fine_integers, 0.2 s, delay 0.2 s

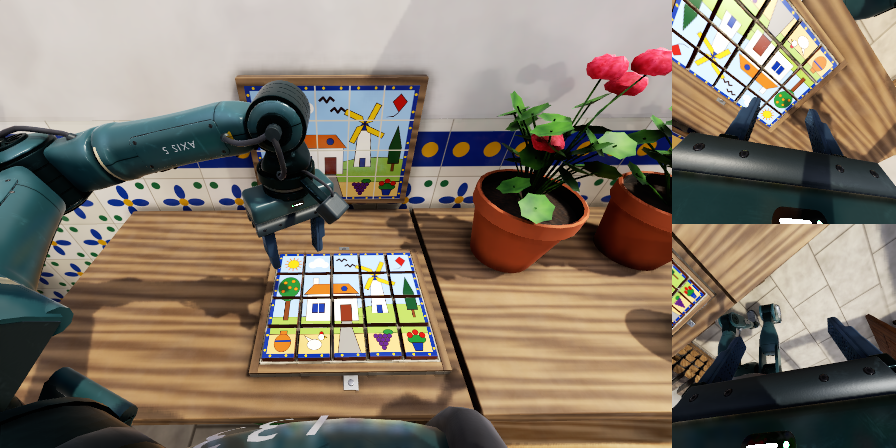R 303 -286 1081, 0 0 -100, 0 -100 0, 110. L 371 203 969, 0 1 -100, -79 61 0, 61. Base. Head 22 41. Camera 107 31 1296, 70 28 -66, 37 -93 0
30271,-28585,108123,-31412,20,-11,11000,37079,20282,96942,-13798,28153,71,6109,0,0,0,3806,7223

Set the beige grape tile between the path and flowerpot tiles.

done
